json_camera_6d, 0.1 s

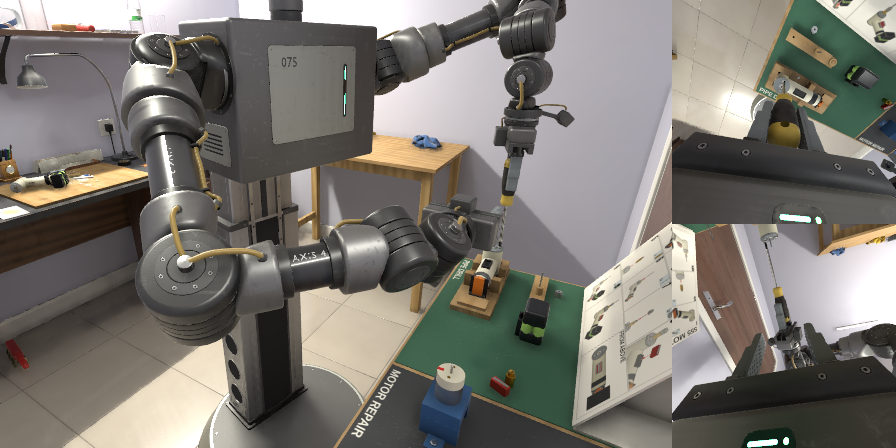R 245 -24 713, 55 -27 79, -84 -22 50, 54. L 369 -89 868, 0 92 40, -27 38 -88, 32. Base. Camera 1291, 1 -92 -39
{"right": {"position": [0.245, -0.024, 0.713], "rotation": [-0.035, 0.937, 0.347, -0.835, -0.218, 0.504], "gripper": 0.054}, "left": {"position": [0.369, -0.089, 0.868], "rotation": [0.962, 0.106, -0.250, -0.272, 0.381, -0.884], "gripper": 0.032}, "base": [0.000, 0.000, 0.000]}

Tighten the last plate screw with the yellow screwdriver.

{"right": {"position": [0.245, -0.024, 0.713], "rotation": [-0.036, 0.937, 0.348, -0.836, -0.219, 0.504], "gripper": 0.054}, "left": {"position": [0.368, -0.086, 0.870], "rotation": [0.666, 0.295, -0.685, -0.746, 0.255, -0.616], "gripper": 0.023}, "base": [0.000, 0.000, 0.000]}
